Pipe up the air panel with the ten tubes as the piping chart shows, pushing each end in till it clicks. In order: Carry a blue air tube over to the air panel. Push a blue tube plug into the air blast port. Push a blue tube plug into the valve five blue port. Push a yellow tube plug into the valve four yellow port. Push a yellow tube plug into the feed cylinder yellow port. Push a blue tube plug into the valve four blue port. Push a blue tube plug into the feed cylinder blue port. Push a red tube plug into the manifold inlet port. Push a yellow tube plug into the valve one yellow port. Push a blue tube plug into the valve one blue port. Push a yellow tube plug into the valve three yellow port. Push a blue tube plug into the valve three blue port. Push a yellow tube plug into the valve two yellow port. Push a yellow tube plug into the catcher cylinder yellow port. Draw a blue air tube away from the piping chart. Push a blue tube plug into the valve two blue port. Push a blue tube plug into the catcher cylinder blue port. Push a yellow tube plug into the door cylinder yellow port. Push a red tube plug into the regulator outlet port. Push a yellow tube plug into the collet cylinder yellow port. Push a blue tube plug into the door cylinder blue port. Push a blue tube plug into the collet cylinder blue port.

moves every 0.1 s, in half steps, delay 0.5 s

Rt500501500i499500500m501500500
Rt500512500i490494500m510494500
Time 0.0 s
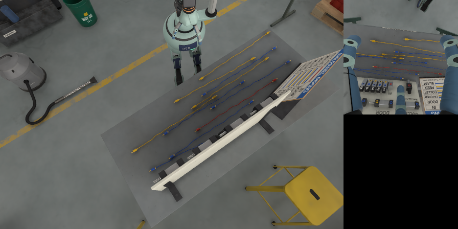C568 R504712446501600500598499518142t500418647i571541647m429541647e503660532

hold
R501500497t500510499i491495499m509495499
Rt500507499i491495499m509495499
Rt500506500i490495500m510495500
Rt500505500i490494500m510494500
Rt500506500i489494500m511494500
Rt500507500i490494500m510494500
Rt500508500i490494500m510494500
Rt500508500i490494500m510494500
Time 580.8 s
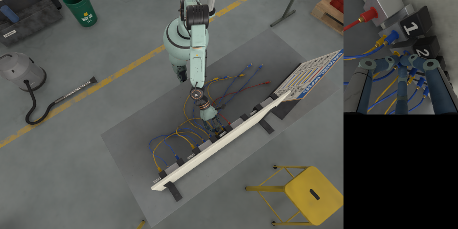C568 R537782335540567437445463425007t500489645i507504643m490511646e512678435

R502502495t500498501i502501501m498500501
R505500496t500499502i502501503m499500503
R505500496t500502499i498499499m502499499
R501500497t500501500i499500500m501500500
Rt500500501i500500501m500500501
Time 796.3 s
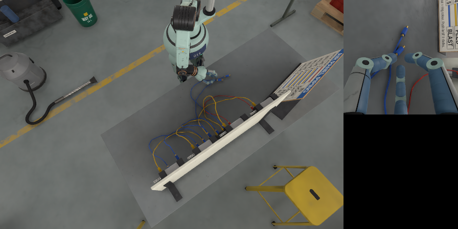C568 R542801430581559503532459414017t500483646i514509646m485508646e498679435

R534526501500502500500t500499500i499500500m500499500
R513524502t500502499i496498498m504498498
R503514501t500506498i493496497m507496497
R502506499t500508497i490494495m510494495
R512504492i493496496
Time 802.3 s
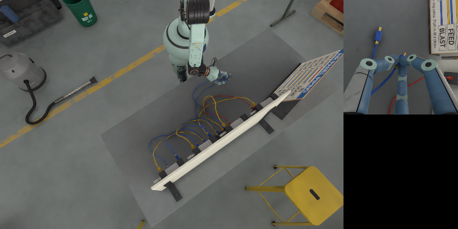C568 R560796424581559498528460413005t500488646i506503644m490510647e513674439

R485520512500468500500
R485526512500468500500
R487528511500470500500
R490526508500478500500
R494520506501484502500
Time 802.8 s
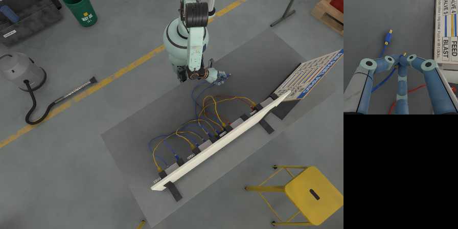C568 R558798427580559514544459420005t500488646i506503644m490510647e511676437

hold
R500502500
R500500500
hold
hold
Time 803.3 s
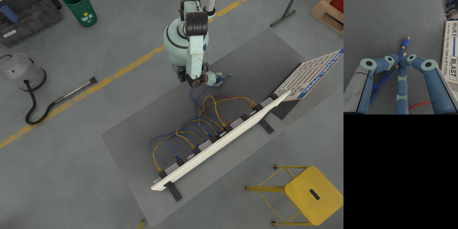C568 R554805430574559533562459433005t500488646i506503644m490510647e511684431

R503502497
R504502494
R502504495
R501506497
R500508500
R500510500
R500510500
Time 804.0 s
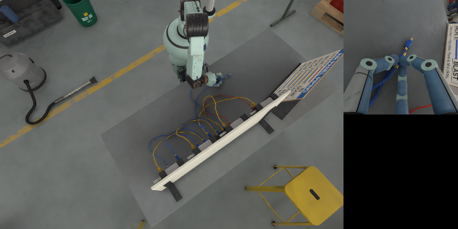C568 R554806430573559535564460434005t500488646i506503644m490510647e512685430

R500510500t500506497m506492496
R500510500t500507497i496498498m507491496
R503510501i494497496m507490495
R503508501t500508496i492496496m507489495
hold
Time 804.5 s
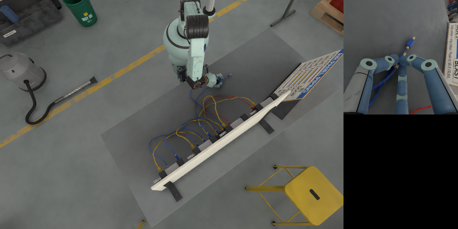C568 R555807429573559535564460434005t500488646i506503644m490510647e512687429

R503500501
R503490501
R503482501i491496495
R500476500t500507497i495498497m506490495
R500470500t501505498i498499499m505492496
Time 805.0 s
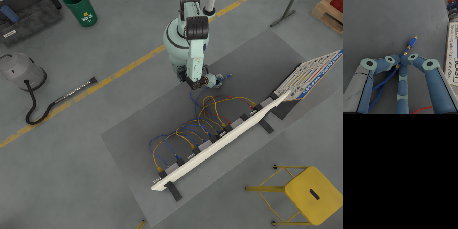C568 R554808429573559535564459434006t500489646i508504644m492511646e512688429

R500472500
R500484500t501506497
hold
hold
R500512500
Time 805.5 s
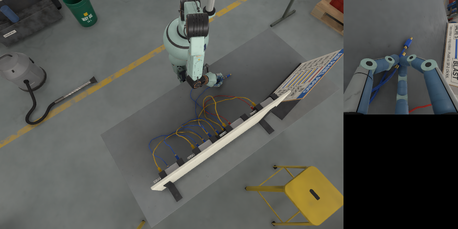C568 R555805429573559535564460434005t500489646i505502644m491510647e512685431

R500524500
R500526500
R500520500
R500516500
R500510500
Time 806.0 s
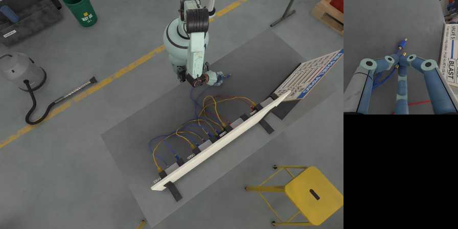C568 R555801429573559535564460434005t500488646i506502644m490510647e512681433

R500508500
R500506500t500505497i499500499m504494497
Rt500502499i499500500m501498499
Rt500499500i501500500m499500500
Rt500497500i503501500m497501500
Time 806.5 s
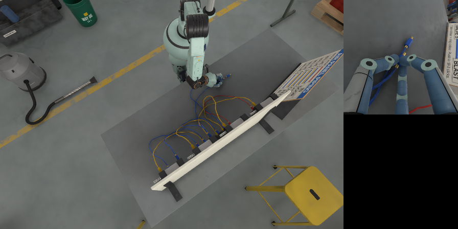C568 R555806429573559535564460434005t500488646i506502644m490510647e512686430

Rt500496500m497501500
Ri502501500
Ri501501500
R506506504
R511512507t500504501i500501503m503494500
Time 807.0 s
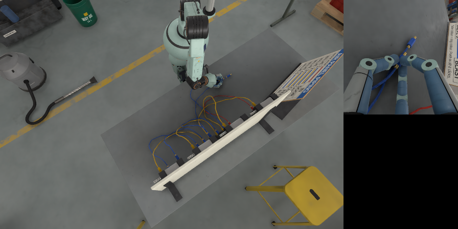C568 R554808429573559535564460434007t500488646i506503644m490511647e512687429

R510514503
R506512500t500496501i502502501m500495499
Rt500498500i497499498m503493497
R504508499t500504499i490494495m510488494
R502506499t500506499i488494494m511488494
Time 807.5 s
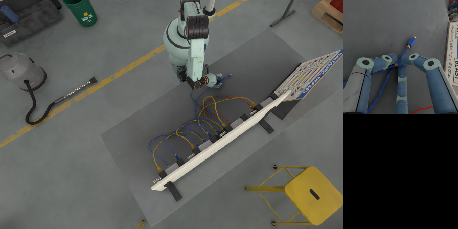C568 R555808430573559535564460434012t500485645i509504644m487512647e513688429

hold
R504504499m511488493
hold
R504502499
R502500499
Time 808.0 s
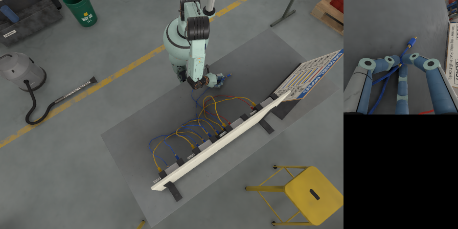C568 R556809430573559535564460434008t500490644i510505646m490512647e513688429

R502498499
R502494499
R500490500t500505498i491496496m510490494
R498484501t500504498i493498497m508491495
R497472499
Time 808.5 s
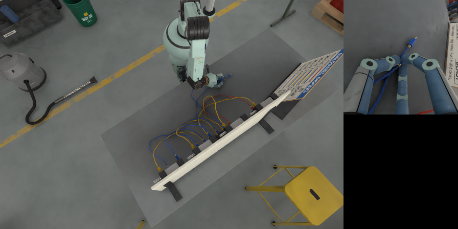C568 R556809430573559535564460434007t500490645i509504646m490511647e513688429

R495458498t500505498
R493452498
R495456498
R497474499
hold
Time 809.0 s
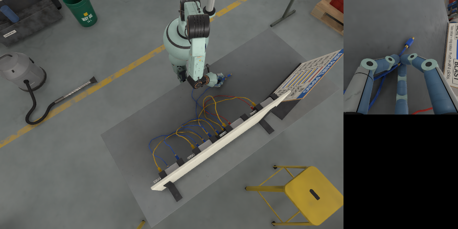C568 R556806430573559535564460434007t500489646i508503646m490510647e513686430

R500500500
hold
R502500499
R511504496500504500500
R525508491500512500500
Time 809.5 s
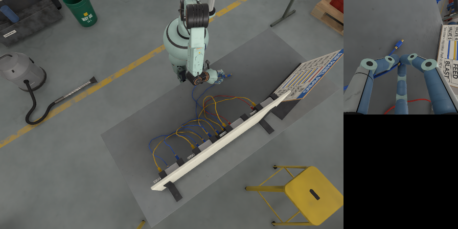C568 R555796430573559534564460434007t500488646i508503646m489509647e512677436

R540516488500520500500
R550524485500524500500
R547534483500520500500t500506497i492497496m510491494
R541542483500516500500t500507496i491497495m511491493
R530540487497510499500t500508496i490496495m512490493
R516532492i490496494
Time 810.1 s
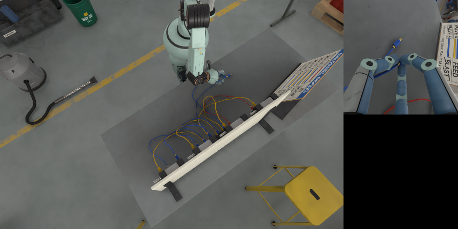C568 R557797428574559532561460432007t500488646i508503646m489509647e513678436

R506516498500502500500t500507497i491497496m511491494
Rt500505498i493498497m509492495
hold
Ri493498496
hold
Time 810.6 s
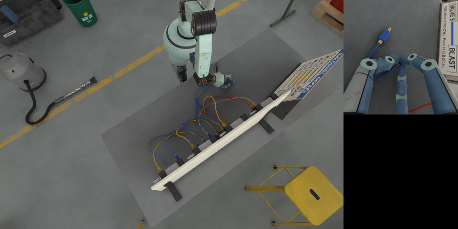C568 R569806424579559520550460423007t500489646i508503646m489509647e520685432

Rt500502498i497500498m505494496
Rt500495500i506505500m497499498
Rt500490500i511508501m492502499
Rt500490500i512509501m491503499
Rt500492500i508505501
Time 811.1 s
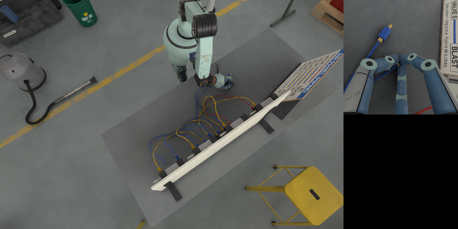C568 R570808424579559519549460423007t500488646i508503646m489509648e521687431

R500502500t500493501
Rt500494502m496501501
Rt500494502
R498496501500506500500t500498501i497498499m500499500
R496488501498512501500t500502500i492496497m505496498
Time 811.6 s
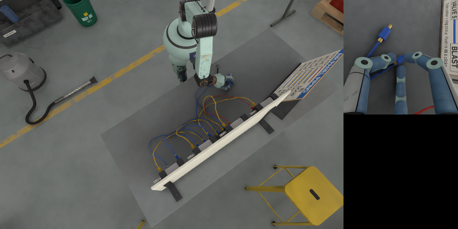C568 R570808424579559519549460423021t500481645i516509646m484510646e521687431

R494480502498518501500t500507498i489494495m509494496
R492478503500522500500t500499501i503502501m498501501
R488484502500524500500
R484490502500524500500
R482496502500518500500i503502501
